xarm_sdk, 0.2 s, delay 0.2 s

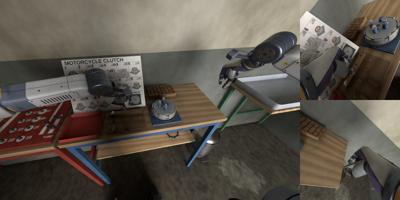R 515 -456 1023, 0 0 -100, 98 -21 0, 10, tips 15 29 124, 15 64 125, 6 44 74, -10 40 66, -21 39 60. L 545 32 927, 0 -1 -100, -84 54 -1, 12, tips 15 -28 124, 15 -66 126, 6 -44 74, -10 -40 66, -21 -39 60. Base. Camera 133 -15 1307, 75 -13 -65, -18 -98 0
right.set_servo_cartesian([515.1, -456.2, 1023.2, 179.9, -0.1, 78.1])
right.set_gripper_position(85)
right.move_thumb(15.1, 28.9, 124.4)
right.move_index(15.2, 63.5, 125.0)
right.move_middle(6.2, 43.5, 74.1)
right.move_ring(-10.0, 40.2, 66.0)
right.move_little(-21.3, 39.2, 59.6)
left.set_servo_cartesian([545.1, 32.4, 927.5, -179.6, -0.6, -122.7])
left.set_gripper_position(105)
left.move_thumb(15.4, -28.0, 124.3)
left.move_index(15.4, -66.0, 125.6)
left.move_middle(6.3, -43.6, 74.2)
left.move_ring(-9.8, -40.3, 65.8)
left.move_little(-21.5, -38.9, 59.7)
base.move(0.0, 0.0, 0.0)

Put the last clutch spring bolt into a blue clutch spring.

right.set_servo_cartesian([515.1, -456.3, 1023.0, 179.9, 0.0, 78.1])
right.set_gripper_position(83)
right.move_thumb(15.2, 28.9, 124.5)
right.move_index(14.8, 63.8, 125.0)
right.move_middle(6.4, 43.5, 73.8)
right.move_ring(-10.1, 40.2, 65.8)
right.move_little(-21.1, 39.2, 59.7)
left.set_servo_cartesian([557.7, 98.7, 916.7, -180.1, -0.3, -95.2])
left.set_gripper_position(104)
left.move_thumb(15.3, -28.1, 124.3)
left.move_index(15.3, -65.7, 125.6)
left.move_middle(6.3, -43.7, 74.3)
left.move_ring(-9.8, -40.4, 66.0)
left.move_little(-20.8, -39.6, 59.1)
